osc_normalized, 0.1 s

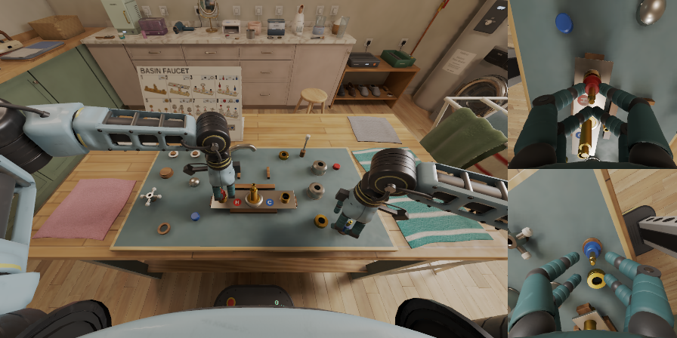R 316 -254 70, -1 0 -100, -90 44 1, 34, tips 19 -25 131, 19 25 131, -19 25 131, -19 -25 131. L 402 82 92, 0 0 -100, 100 10 0, 13, tips 19 14 130, 19 -15 130, -19 -5 127, -19 6 127. Base. Head 0 51. Camera 129 -1 536, 63 0 -78, 0 -100 0

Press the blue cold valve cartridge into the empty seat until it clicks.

[0.000, 0.001, -0.019, 0.000, 0.000, 0.000, 0.68, 0.000, 0.038, 0.000, 0.000, -0.037, 0.000, 0.000, -0.038, 0.000, 0.000, 0.037, 0.000, 0.002, 0.003, -0.020, 0.000, 0.000, 0.000, 1.00, 0.000, 0.000, 0.000, 0.000, 0.000, 0.000, 0.000, 0.000, 0.000, 0.000, 0.000, 0.000, 0.000, 0.000, 0.000, 0.000, 0.000]
